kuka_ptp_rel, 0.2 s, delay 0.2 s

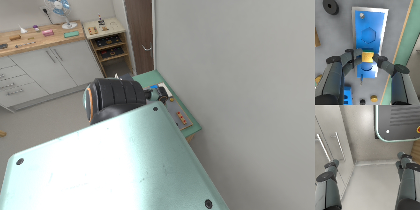R joints -6 2 32 0 -24 -88, 184 -265 627, 3 -4 -100, 2 100 -4, 126, tips 0 -75 146, 12 74 147, -12 74 147. L joints -26 51 99 48 -69 7, 297 470 919, 0 -1 -100, -100 0 0, 21, tips 0 19 145, 12 -19 146, -12 -19 146. Torso joints 930. Base. Head 65 54. Camera 83 68 1682, 25 53 -81, 90 -43 0

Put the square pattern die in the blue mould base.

R: PTP_REL {A1 -0.04, A2 0.00, A3 0.06, A4 -0.02, A5 -0.01, A6 0.02}
L: PTP_REL {A1 -0.33, A2 -0.39, A3 0.10, A4 -0.83, A5 0.56, A6 0.44}
L: GRIP(5.8)
